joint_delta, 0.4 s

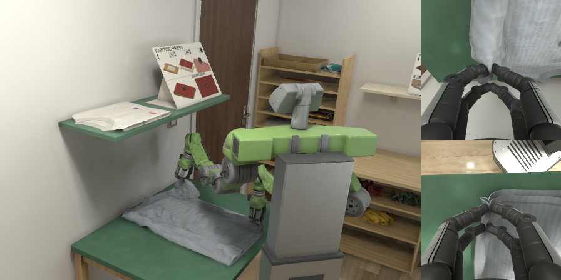R joints -42 -39 79 76 112 153 19, 335 3 856, 5 -5 -100, -72 69 -7, 0, tips 18 -10 147, 18 7 147, -18 -2 144, -18 -16 145. L joints 6 48 15 45 29 -113 -21, 737 301 915, 25 17 -95, -63 78 -3, 0, tips 18 5 147, 18 -10 148, -18 -6 146, -18 3 147. Torso joints 661. Base. Camera -1273 665 1854, 92 -23 -33, -23 -97 5

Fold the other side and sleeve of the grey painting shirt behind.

R460496511494465515529499t500533479i500458467m500466471r500539476 L545422585551575398605501t500467478i500546465m500542467r500457465 B500500500
